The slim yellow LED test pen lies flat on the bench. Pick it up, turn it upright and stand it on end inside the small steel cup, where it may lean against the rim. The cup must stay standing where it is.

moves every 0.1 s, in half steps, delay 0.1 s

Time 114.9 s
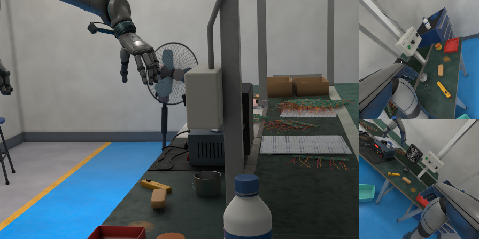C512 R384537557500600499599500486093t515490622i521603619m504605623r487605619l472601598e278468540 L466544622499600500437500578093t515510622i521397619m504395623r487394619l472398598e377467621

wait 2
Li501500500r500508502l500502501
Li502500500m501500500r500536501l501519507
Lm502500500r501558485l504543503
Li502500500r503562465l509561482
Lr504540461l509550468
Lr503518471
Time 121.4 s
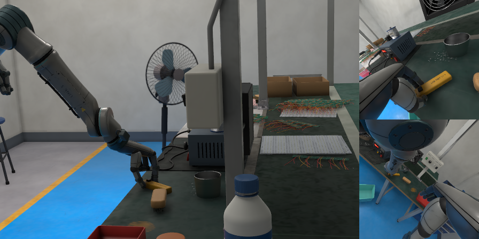C512 R384537557500600500599500486093t515490622i521603619m504605623r487605619l472601598e278468540 L471615608514598485425500433022t515471622i524433623m507434624r491469578l481468571e392502590

Lt501493498m500505499r500500499l501500499
Lt501486496i499504499m499507498r500501496l502500497
Lt502482494i499506498m499509497l502501496
Lr500501496l502501496
L500498500t502485495i499507498m500509496r500501496l502501496
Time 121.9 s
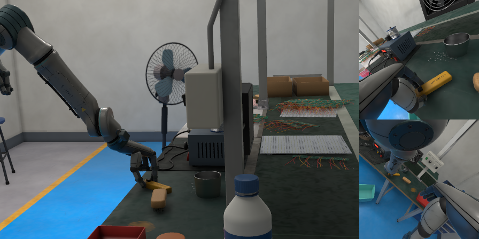C512 R384537557500600500599500486093t515490622i521603619m504605623r487605619l472601598e278468540 L471615608514598485425500433020t515469622i523435623m506435623r492469576l482468568e392502590

L504480501506502499500t501485495r500501496l501501496
L508462500512508498500r500501496l501501496
L511454502522514498500r500501496l501501496
L515454501530518496500r500501496l501500497
L520456498532520496500r500501496l501500498
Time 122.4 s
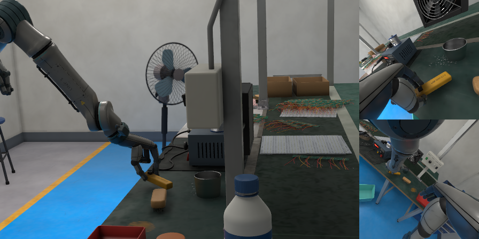C512 R384537557500600500599500486093t515490622i521603619m504605623r487605619l472601598e278468540 L472608608514599493422507438019t515469622i523435623m507436623r492471571l483470562e391497592

L522460498532520496500r500501496l500499498
L522462496532520496500
L521462494532520496500r500500496l500499499
L523464491531520494500
L525468491531520494500
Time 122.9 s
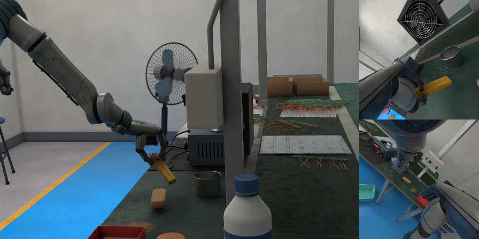C512 R384537557500600500599500486093t515490622i521603619m504605623r487605619l472601598e278468540 L478597608519596519412525459019t515469622i523435623m507436623r492472567l483470558e387495591

L526470489532520496500
L526472487534520495500
L526474487532520496500
L525474485532520496500r500499497l500500499
L525478483532520496500
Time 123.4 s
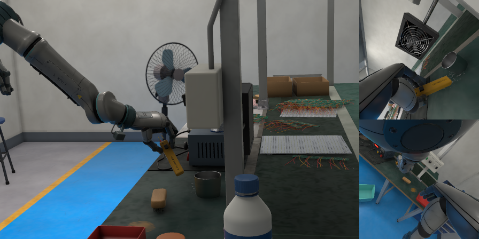C512 R384537557500600499599500486093t515490622i521603619m504605623r487605619l472601598e278468540 L486589606529586543408538487019t515469622i523435623m507436623r492472566l483469557e385499586

L525480481531520494500
L525482481531520494500e498522488
L525482481532520496500
L525486481532520496500
L524488479532520496500
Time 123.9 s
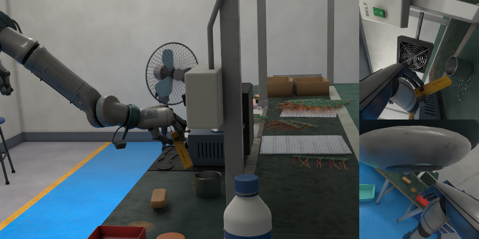C512 R384537557500600500599500486093t515490622i521603619m504605623r487605619l472601598e278468540 L493583602542569560410541516019t515469622i523435623m507436623r492471564l483469556e384504583

L522492477532520496500
L522492477532520496500
L520494478531520494500e505526493
L520496476531522494500e513516502
L518500476532522496500e513514504
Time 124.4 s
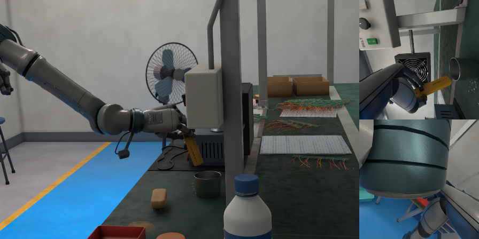C512 R384537557500600500599500486093t515490622i521603619m504605623r487605619l472601598e278468540 L500579596557546568418535545019t515469622i523435623m507436623r492471564l483469556e384512580

L518500478532520496500e508518500
L514502479532520496500e513512505
L514504477530520496500t500485495m499509497e516512507
L510506480528518496500
L509506484524516497500
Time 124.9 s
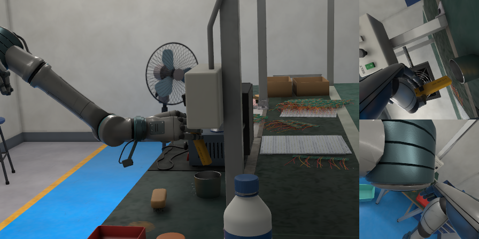C512 R384537557500600500599500486093t515490622i521603619m504605623r487605619l472601598e278468540 L505579589571524566430521568019t515469622i523435623m507436623r492471564l483469556e388515582

L505504487518512496500
L502504491514508497500
L501502496508506498500
L502500498
hold
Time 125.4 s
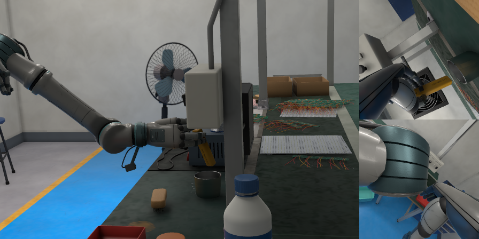C512 R384537557500600500599500486093t515490622i521603619m504605623r487605619l472601598e278468540 L507580586578512561438511578019t515469622i523435623m506435623r492471564l483469556e388519581

hold
L498498500495500507500
L496496501489502515500
L496494501485502517500
L496494503486502519500
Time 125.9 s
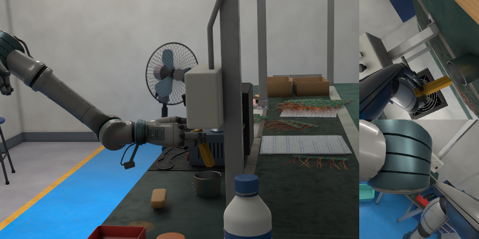C512 R384537557500600500599500486093t515490622i521603619m504605623r487605619l472601598e278468540 L507580586578518560438511578019t515469622i523435623m506435623r492471564l483469556e388516581

L498496500489502516500
L498498500492502510500
L500500502495502505500
L502498500496500503500
hold
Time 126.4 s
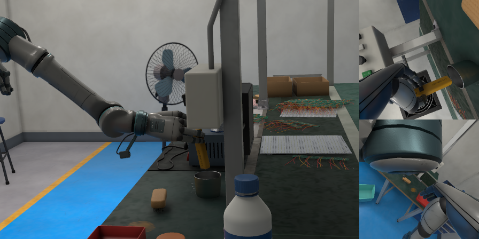C512 R384537557500600500599500486093t515490622i521603619m504605623r487605619l472601598e278468540 L506579586576533556438511578019t515469622i523435623m506435623r492471564l483469556e389509585

hold
hold
L504510499501500504500
L512524498502500508500
L516542497503500514500
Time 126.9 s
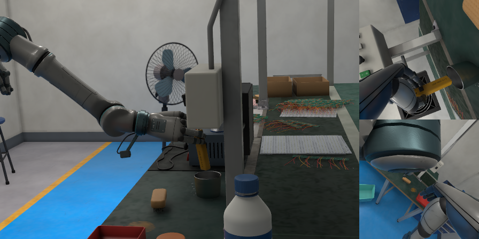C512 R384537557500600500599500486093t515490622i521603619m504605623r487605619l472601598e278468540 L507581586575535556438509578019t515469622i523435623m506435623r492471564l483469556e390509585

L518554496504500518500
L514550497501502516500
L508540500500502510500
L504528499
L500520500500500502500
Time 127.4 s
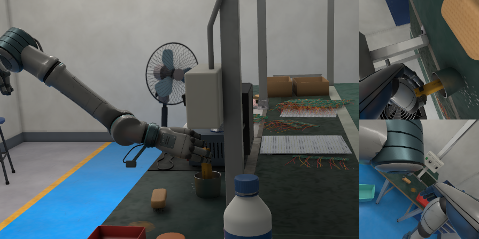C512 R384537557500600499599500486093t515490622i521603619m504605623r487605619l472601598e278468540 L510594585571543556438500578019t515469622i523435623m506435623r492471564l483469556e395516587

L500510498
L500506500t500486496i500507499m500510496
hold
hold
L500506500
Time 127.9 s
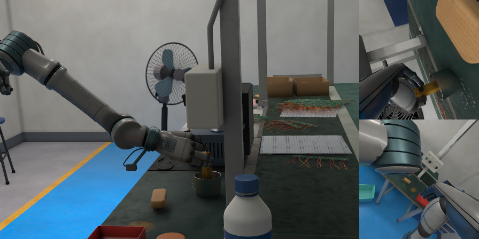C512 R384537557500600500599500486093t515490622i521603619m504605623r487605619l472601598e278468540 L510595585571543556438500578019t514470622i524435623m507436623r492471564l483469556e396518587

hold
Lt501489497i499504499m499507497
L498504502t501496499i500501500m500502499r500500499
Lt500501500i500499500m500499500r500501500
L500502502t500503500i500497500m500497500r499500500
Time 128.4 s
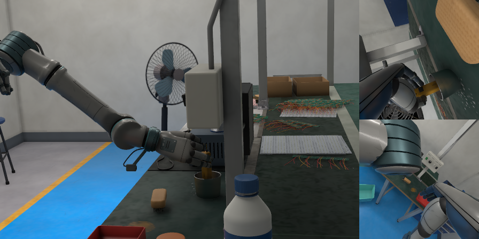C512 R384537557500600500599500486093t515490622i521603619m504605623r487605619l472601598e278468540 L510595585571543556438500578021t514470622i524435623m506435623r492471564l483469556e396518587

Lt500505500i500495500m500495500r500499500
Lt501510500i500489500m500489500r500499506l500501505
Lt501508500i500492500m500492500l500500509
Lt501505500i500496500r499501507l500500508e505496505
Lr499500506l500498508e517482521
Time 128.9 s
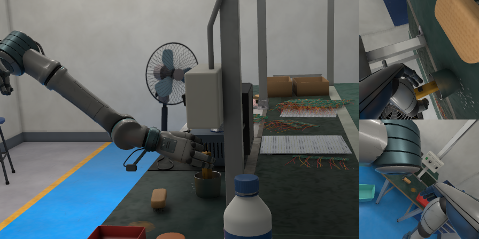C512 R384537557500600500599500486093t515490622i521603619m504605623r487605619l472601598e278468540 L510596585571543556438500578040t514480622i524425623m507425623r492471569l482470562e396518587

L500500502t501500500r499500505e527476533
Lt501502500i500498500m500498500l500498505e528478535
L493498495t501510500i500490500m500490500r500499502l500499502e514484520
L483496485m500491500r500499502l500499502e496486501
L468490472l500499502e481482486
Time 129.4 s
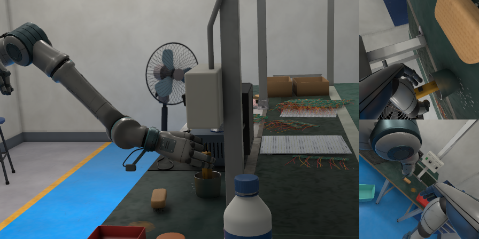C512 R384537558500600499599500486093t515490622i521603619m504605623r487605619l472601598e278468540 L509596585570543556438500578051t515485622i524420623m507419623r491470576l482468568e401513594

L456480462r500499501
L447466458500498500500
L442452455
L451448461
L466456472
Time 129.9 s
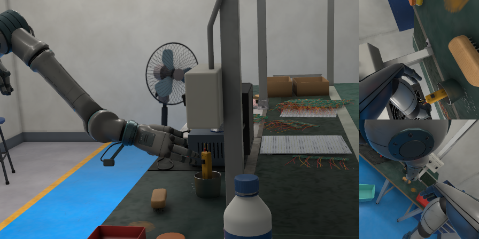C512 R384537557499600500599500486093t515490622i521603619m504605623r487605619l472601598e278468540 L496587574571543556438500578060t515490622i524415623m507415623r492469578l482467570e391505588

L481472486
hold
hold
L502500500
hold
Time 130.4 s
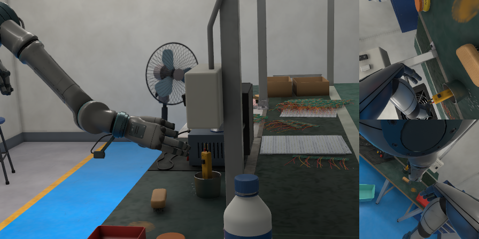C512 R384537557500600500599500486093t515490622i521603619m504605623r487605619l472601598e278468540 L492582571570543557437500578060t515490622i524415623m507415623r492469578l482467570e386500587

hold
hold
hold
hold
hold
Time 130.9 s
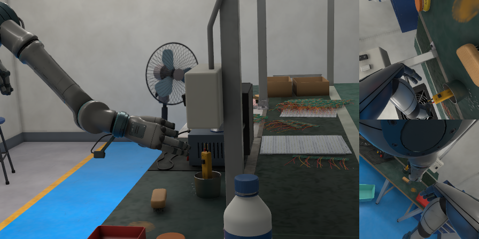C512 R384537557500600500599500486093t515490622i521603619m504605623r487605619l472601598e278468540 L492582571570543557437500578060t515490622i524415623m507415623r492469578l482467570e386500587

hold
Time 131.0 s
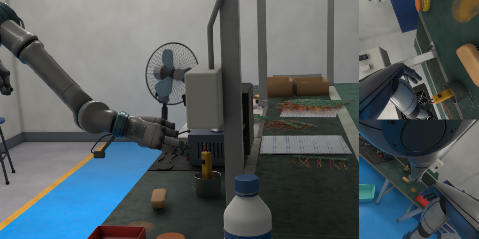C512 R384537557500600500599500486093t515490622i521603619m504605623r487605619l472601598e278468540 L492582571570543557437500578060t515490622i524415623m507415623r492469578l482467570e386500587

hold
hold
hold
hold
hold
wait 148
done
